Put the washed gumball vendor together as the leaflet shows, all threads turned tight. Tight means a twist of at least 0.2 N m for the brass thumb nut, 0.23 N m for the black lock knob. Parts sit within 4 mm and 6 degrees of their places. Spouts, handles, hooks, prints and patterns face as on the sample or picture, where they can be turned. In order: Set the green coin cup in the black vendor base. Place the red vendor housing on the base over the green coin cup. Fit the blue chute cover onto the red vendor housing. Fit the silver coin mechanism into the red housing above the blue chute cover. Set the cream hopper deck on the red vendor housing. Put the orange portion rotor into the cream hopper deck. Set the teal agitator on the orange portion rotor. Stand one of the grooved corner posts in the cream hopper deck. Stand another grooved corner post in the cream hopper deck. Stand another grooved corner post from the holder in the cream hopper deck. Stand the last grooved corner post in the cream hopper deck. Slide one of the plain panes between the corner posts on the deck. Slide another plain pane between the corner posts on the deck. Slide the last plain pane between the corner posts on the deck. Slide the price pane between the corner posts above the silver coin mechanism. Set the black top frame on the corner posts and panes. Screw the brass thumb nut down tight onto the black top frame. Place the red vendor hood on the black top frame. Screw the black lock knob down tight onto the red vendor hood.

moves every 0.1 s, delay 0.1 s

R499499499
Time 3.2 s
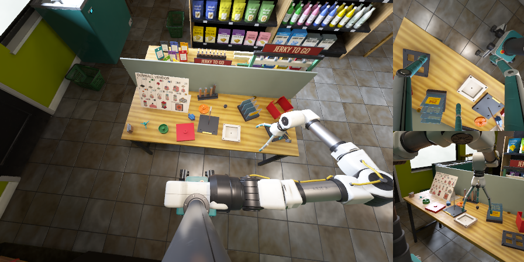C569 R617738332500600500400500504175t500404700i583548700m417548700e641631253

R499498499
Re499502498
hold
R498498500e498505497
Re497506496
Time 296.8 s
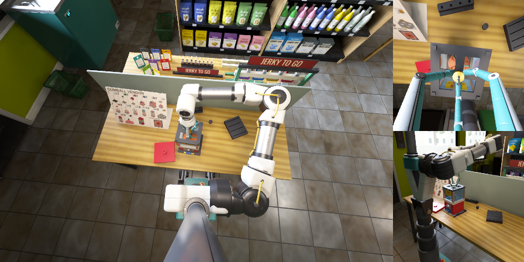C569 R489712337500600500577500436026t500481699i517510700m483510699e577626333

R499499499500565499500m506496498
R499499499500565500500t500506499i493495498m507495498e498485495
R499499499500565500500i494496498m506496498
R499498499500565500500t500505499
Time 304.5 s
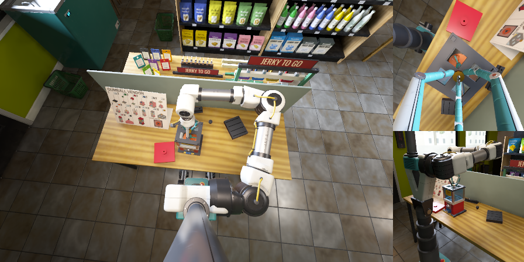C569 R489713337500600500514500599026t500481699i518510699m484510699e577637336

R499499499500561500500m506495498e501489497
R499499499501561500500i492497498
R499499499501560500500
R499499499500560500500
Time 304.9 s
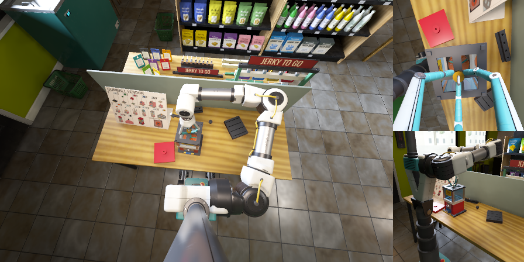C569 R489712336500600500579500562026t500481699i518510699m483509699e577632334

R499499499500561500500
R499499499500561500500m507496498
R499499499500557500500
R499499499500540500500e499492498
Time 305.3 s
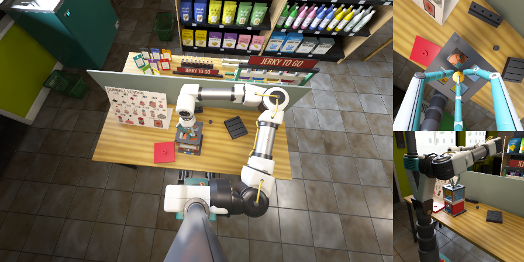C569 R489712336500600500600500492026t500481699i517510699m483509699e577630334

hold
Rt500506498m508495498
hold
Ri492497498
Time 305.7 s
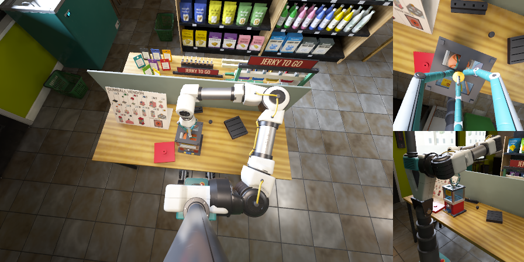C569 R489713337500600500594500466026t500481699i517510699m483509699e577628334

Rt500508498i489495497m510493496
Rt500513496i482491494m518489493
R499500499500502500500t500517495i478488492m522487491
R499500499500509500500
R499499499500517500500t500517494i478489491m523487490
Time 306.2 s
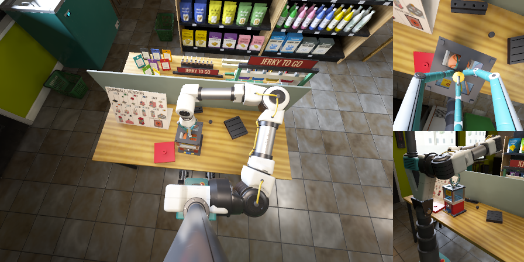C569 R489713337500600500594500466024t500482699i517509699m484509699e577628334

R499499498500522500500m523486490
R499499498500524500500
R499499498500524500500
R499499498500524499500
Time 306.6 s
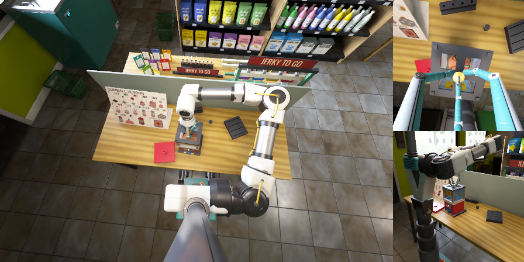C569 R489713337500600500583500444024t500483698i517509699m484509699e577627333

R499499498500524499500
R499499498500525500500
R499499498501525500500
R499499498501523500500e502492497
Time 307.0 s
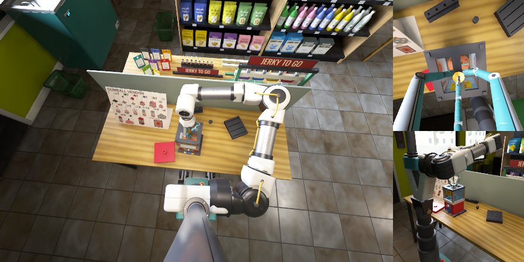C569 R489713336500600500563500422024t500482698i517509699m484509699e576626333

R499499499500515500500i477490491
R499499499500508500500
hold
hold
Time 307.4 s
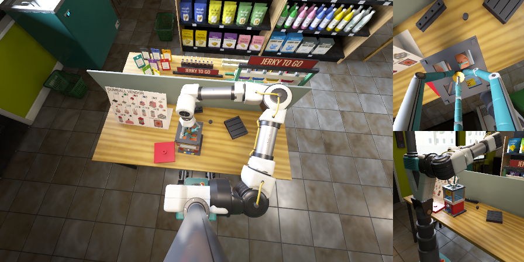C569 R489713336500600500545500411024t500482698i516509699m484509699e576623332

hold
R499499498500508500500
R499499498500516500500
R499499498500523500500
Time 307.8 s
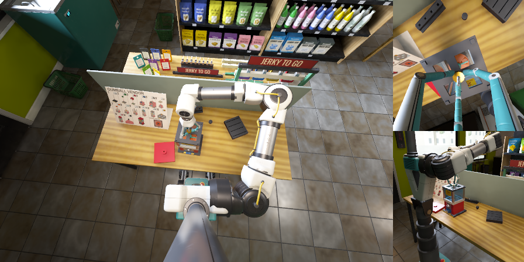C569 R489713336500600500542500409024t500482698i516509699m484509699e576623332

R499499499500524500500
R499499499500525500500
R499499499500524499500
R498499498500524499500
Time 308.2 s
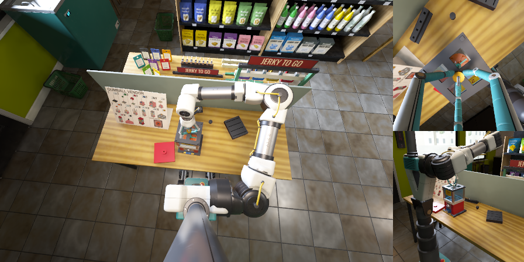C569 R489713336500600500518500402024t500482698i516509699m484509699e576622332

R498499498500524500500
R499499499500525500500
R499499499500523500500i476491491
R499499499500516500500
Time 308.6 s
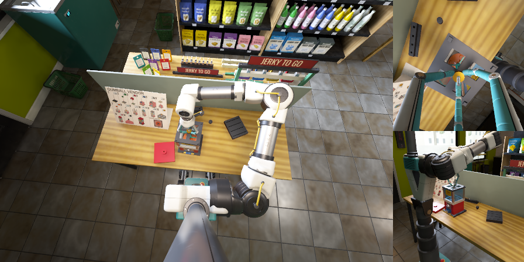C569 R489713336500600500483500401024t500482698i516509699m484509699e575620331

hold
hold
hold
R498499498501509500500
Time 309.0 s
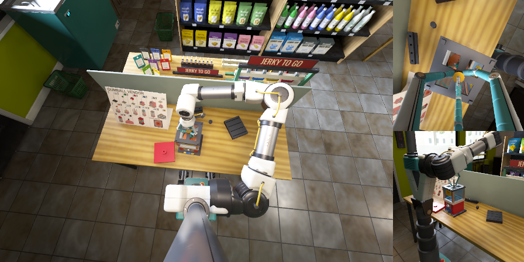C569 R489713336500600500470500405024t500483698i516509699m484509699e575619331

R498499498501517500500e499494498
R498499498500523500500
R498499499500524500500
R499499499500525500500
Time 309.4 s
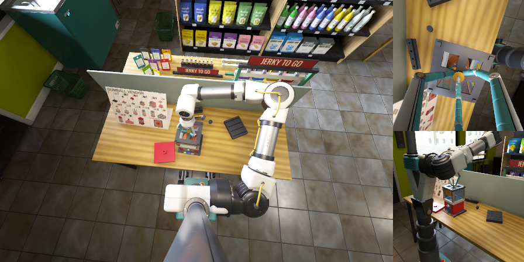C569 R489713336500600500455500411024t500482698i517509699m484509699e574617330

R499499499500525500500
R499499499500525500500t500516495i475491491m521484491
R499499499500525500500
R499499499500525500500e498491496
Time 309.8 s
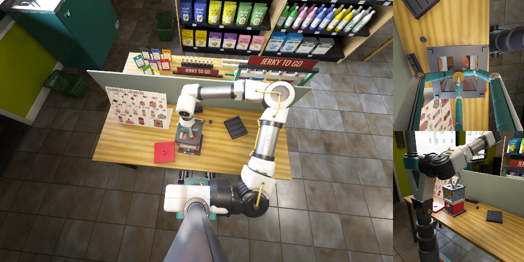C569 R489713337500600500430500429024t500482698i516510699m485510699e574616330

R499499499500523499500
R499499499500516500500
R499499499500508500500m520482491
hold
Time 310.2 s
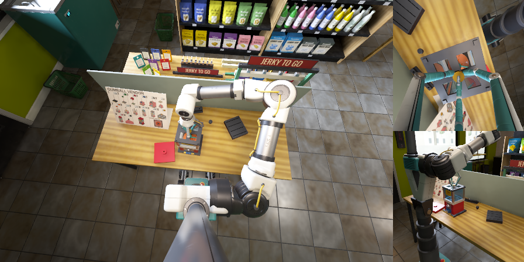C569 R489713337500600500413500451024t500482698i517509699m486510699e573612329

hold
Rt500512496i481494493m514486493
Rt500504499i493498498m505495498
R499498498t500499500i500501500m499500500
Rt500499500i501501500m499501500
